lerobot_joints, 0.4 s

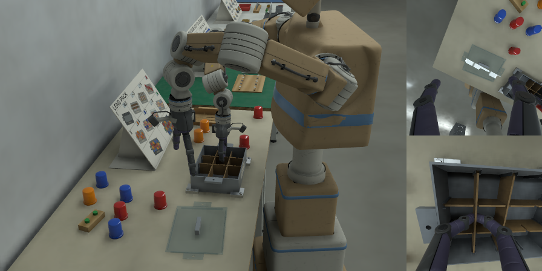R joints 77 30 -115 114 -59 -24 91, 280 -189 44, 3 9 -100, 21 97 10, 0, tips 0 -5 145, 0 7 146. L joints 125 28 -121 101 -71 27 -91, 402 248 307, 0 0 -100, 33 -95 0, 126, tips 0 75 146, 0 -74 147. Torso joints 594. Base. Camera 339 1329 933, 1 -89 -46, -100 1 -4
{"right_j1.pos": 76.5, "right_j2.pos": 29.5, "right_j3.pos": -115.1, "right_j4.pos": 113.7, "right_j5.pos": -58.6, "right_j6.pos": -24.5, "right_j7.pos": 91.3, "right_grip.pos": 0, "right_thumb_x.pos": 0.0, "right_thumb_y.pos": -5.5, "right_thumb_z.pos": 145.1, "right_index_x.pos": 0.0, "right_index_y.pos": 7.2, "right_index_z.pos": 146.1, "left_j1.pos": 125.3, "left_j2.pos": 27.8, "left_j3.pos": -120.7, "left_j4.pos": 101.4, "left_j5.pos": -71.2, "left_j6.pos": 27.1, "left_j7.pos": -91.1, "left_grip.pos": 100, "left_thumb_x.pos": 0.0, "left_thumb_y.pos": 74.6, "left_thumb_z.pos": 146.0, "left_index_x.pos": 0.0, "left_index_y.pos": -74.1, "left_index_z.pos": 146.5, "t1.pos": 594.0, "forward.pos": 0.0, "left.pos": 0.0, "turn_left.pos": 0.0}

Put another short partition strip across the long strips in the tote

{"right_j1.pos": 76.1, "right_j2.pos": 29.5, "right_j3.pos": -115.2, "right_j4.pos": 113.2, "right_j5.pos": -58.1, "right_j6.pos": -24.9, "right_j7.pos": 90.8, "right_grip.pos": 0, "right_thumb_x.pos": 0.0, "right_thumb_y.pos": -8.9, "right_thumb_z.pos": 145.2, "right_index_x.pos": 0.0, "right_index_y.pos": 10.3, "right_index_z.pos": 146.2, "left_j1.pos": 125.3, "left_j2.pos": 27.7, "left_j3.pos": -120.7, "left_j4.pos": 101.3, "left_j5.pos": -71.2, "left_j6.pos": 27.1, "left_j7.pos": -91.2, "left_grip.pos": 100, "left_thumb_x.pos": 0.0, "left_thumb_y.pos": 74.6, "left_thumb_z.pos": 146.0, "left_index_x.pos": 0.0, "left_index_y.pos": -74.1, "left_index_z.pos": 146.5, "t1.pos": 594.0, "forward.pos": 0.0, "left.pos": 0.0, "turn_left.pos": 0.0}
